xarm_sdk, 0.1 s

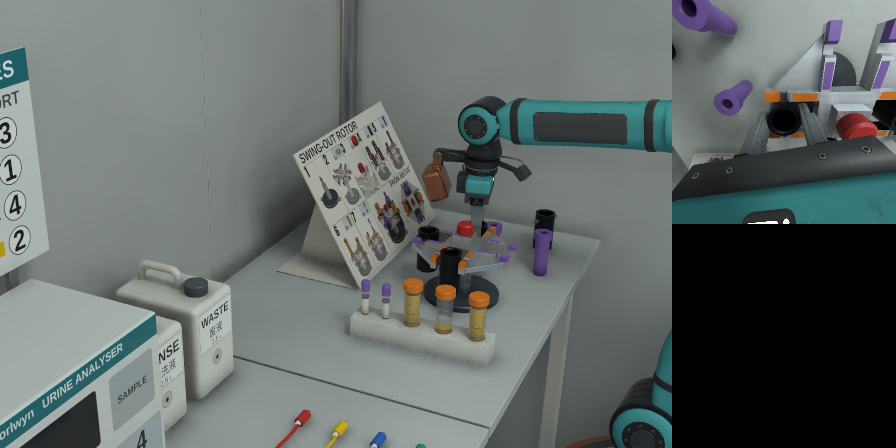R 456 6 957, 0 0 -100, -31 95 0, 41. Camera -252 1646 1730, 49 -77 -40, -84 -54 1
arm.set_servo_cartesian([456.2, 6.1, 956.7, 179.9, -0.1, -161.7])
arm.set_gripper_position(314)

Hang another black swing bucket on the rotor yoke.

arm.set_servo_cartesian([455.9, 6.6, 954.7, 179.8, 0.0, -161.7])
arm.set_gripper_position(407)
